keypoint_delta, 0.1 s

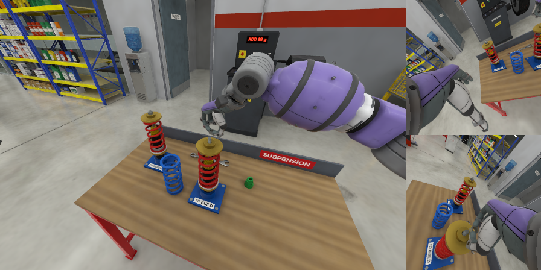R 29 270 387, 0 100 0, -58 0 81, 6, tips 17 31 107, 18 61 109, 7 45 62, -10 43 56. L -425 179 172, 0 100 0, 0 0 -100, 96, tips 15 12 123, 21 -106 124, 4 -106 125, -13 -107 122. Base. Head 0 36. Camera 604, 0 58 81, 100 0 0

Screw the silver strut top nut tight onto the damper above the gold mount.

R496509498494500506501500494t500504497i501492496m500500500r500500500 L500500500 B500500500 E500500
